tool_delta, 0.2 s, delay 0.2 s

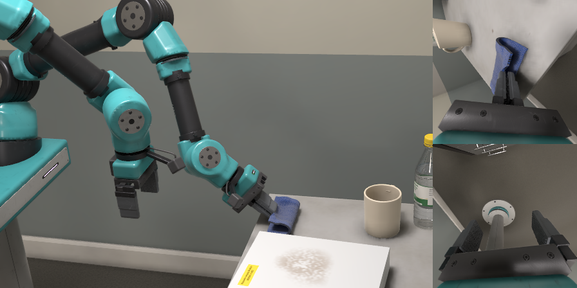R -216 717 1281, 0 100 0, -29 0 -96, 94. L 53 855 1438, 73 67 -15, -65 74 15, 3. Camera 1643, -4 43 90, 100 8 0

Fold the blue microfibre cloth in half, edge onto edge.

R500500500 L500511507501500500499
